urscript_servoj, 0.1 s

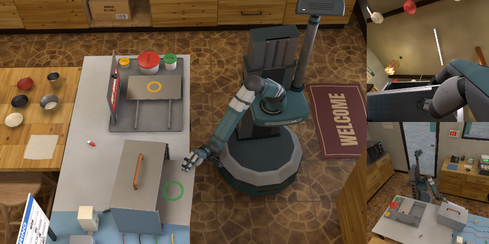R joints 50 35 99 -77 10, 541 -534 136, 72 -69 -6, -5 -15 99, 0, tips 14 34 123, 20 45 124, 3 49 125. Torso joints 339. Base. Camera 1502 -611 1775, -60 5 -80, 12 99 -3
servoj([0.8665, 0.6134, 1.7320, -1.3489, 0.1740])
rq_move(255)
set_thumb([0.014, 0.034, 0.123])
set_index([0.020, 0.045, 0.124])
set_middle([0.003, 0.049, 0.125])
set_torso([0.339])
set_base([0.000, 0.000, 0.0000])

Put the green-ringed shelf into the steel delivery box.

servoj([0.8690, 0.5839, 1.7594, -1.2746, 0.1674])
set_thumb([0.018, 0.058, 0.114])
set_index([0.019, 0.026, 0.113])
set_middle([0.005, 0.042, 0.120])
set_base([0.000, 0.000, 0.0003])
